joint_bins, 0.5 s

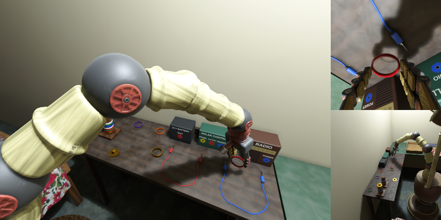R joints 18 24 26 74 1 35 -3, 756 -228 77, 35 -10 -93, 28 96 0, 58. Torso joints 62. Camera 197 -314 630, 60 60 -53, 70 -71 -1

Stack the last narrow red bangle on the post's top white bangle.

103 89 139 166 135 117 113 106 128
